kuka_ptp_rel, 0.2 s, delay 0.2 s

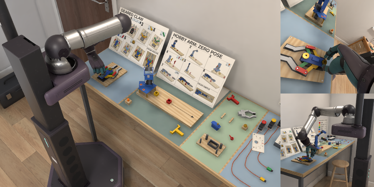R joints 10 93 55 104 89 -92 17, 354 118 61, 0 0 -100, -20 -98 0, 25, tips 16 27 125, 23 66 125, 6 66 126, -10 41 61, -22 40 56. Torso joints 864. Base. Camera -446 -994 1248, 50 49 -72, 67 -74 -3

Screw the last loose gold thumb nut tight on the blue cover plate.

PTP_REL {A1 -1.89, A2 -3.75, A3 -7.57, A4 7.79, A5 -16.49, A6 5.50, A7 -9.08}
GRIP(24.5)
SET_ring({ring_x 0.1, ring_y 0.9, ring_z 1.3})
